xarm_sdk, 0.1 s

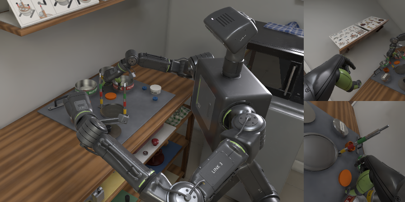R 410 -542 68, 3 -26 -96, 99 12 0, 49, tips 15 3 124, 16 91 125, 6 44 75, -10 40 66, -22 39 60. L 542 11 342, 18 -68 -71, -19 68 -71, 23, tips 15 -20 125, 15 -74 125, 6 -43 74, -9 -40 66, -21 -39 60. Base. Camera 478 849 933, -17 -81 -56, -98 18 5
right.set_servo_cartesian([410.0, -542.2, 68.3, 180.0, 15.2, 96.9])
right.set_gripper_position(438)
right.move_thumb(15.4, 2.9, 124.5)
right.move_index(15.6, 91.0, 125.0)
right.move_middle(5.9, 43.7, 74.6)
right.move_ring(-10.0, 40.5, 66.2)
right.move_little(-21.5, 39.0, 59.8)
left.set_servo_cartesian([541.5, 10.5, 342.5, -135.0, -0.2, -164.8])
left.set_gripper_position(207)
left.move_thumb(14.7, -20.1, 124.6)
left.move_index(15.1, -73.6, 125.4)
left.move_middle(6.2, -43.4, 73.9)
left.move_ring(-9.4, -39.7, 65.5)
left.move_little(-21.1, -38.9, 59.5)
base.move(0.0, 0.0, 0.0)

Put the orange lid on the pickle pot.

right.set_servo_cartesian([409.4, -546.8, 45.8, 180.0, 15.3, 96.9])
right.set_gripper_position(437)
right.move_thumb(15.3, 2.7, 124.4)
right.move_middle(5.9, 43.0, 74.7)
right.move_ring(-10.1, 40.4, 66.5)
right.move_little(-21.1, 39.7, 59.4)
left.set_servo_cartesian([541.3, 10.7, 342.5, -135.0, -0.2, -164.8])
left.move_thumb(14.6, -20.2, 124.6)
left.move_index(15.0, -73.2, 125.4)
left.move_middle(6.1, -43.6, 73.4)
left.move_little(-20.9, -38.9, 59.6)
base.move(0.0, 0.1, 0.0)
